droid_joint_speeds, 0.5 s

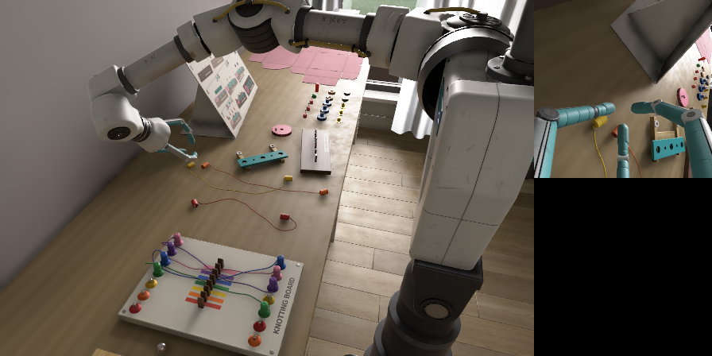R joints 97 12 -130 50 -96 97 12, 646 -298 58, -10 -74 -66, -88 -24 41, 26, tips 0 -19 199, 17 10 200, -17 10 200. Torso joints 339. Base. Camera 114 502 645, 28 -76 -59, -93 -36 1

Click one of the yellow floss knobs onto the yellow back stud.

[-0.04, -0.04, -0.02, -0.07, -0.02, 0.02, 0.02, 0.85, 0.000, 0.000, 0.000, 0.000, 0.000, 0.000, 0.000, 0.000, 0.000, 0.000, 0.000, 0.000, 0.000]
